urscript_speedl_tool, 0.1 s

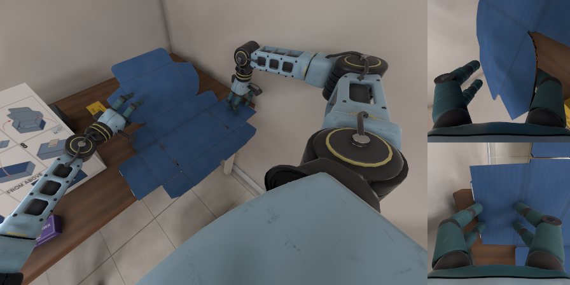R 113 495 548, 0 100 0, -74 0 -68, 51, tips 18 -33 131, 19 34 131, -19 33 131, -19 -33 131. L -290 402 438, 32 16 93, -55 83 5, 60, tips 19 39 131, 19 -38 131, -19 -37 131, -19 38 131. Base. Head -39 55. Camera 1292, 0 82 57, 100 0 0

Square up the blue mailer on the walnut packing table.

speedl(in_tool([0.000, 0.000, 0.000, 0.00, 0.00, 0.00]), a=5) # right
rq_move(144) # right
set_thumb([0.000, 0.000, 0.000]) # right
set_index([0.000, 0.000, 0.000]) # right
set_middle([0.000, 0.000, 0.000]) # right
set_ring([0.000, 0.000, 0.000]) # right
speedl(in_tool([0.000, 0.000, 0.000, 0.00, 0.00, 0.00]), a=5) # left
rq_move(117) # left
set_thumb([0.000, 0.000, 0.000]) # left
set_index([0.000, 0.000, 0.000]) # left
set_middle([0.000, 0.000, 0.000]) # left
set_ring([0.000, 0.000, 0.000]) # left
set_base([0.000, 0.000, 0.00])
set_head([0.00, 0.00])
